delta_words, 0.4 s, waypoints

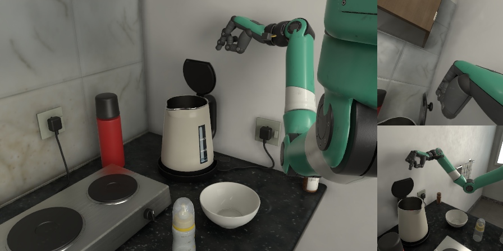R 108 190 1124, -64 66 39, -35 -71 62, 0, tips 29 55 100, 26 59 153, 9 54 93. Camera 648, 0 39 92, 100 1 0

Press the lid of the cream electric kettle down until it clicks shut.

R left 20 down 66 away 20t501501500i500500500m500500500
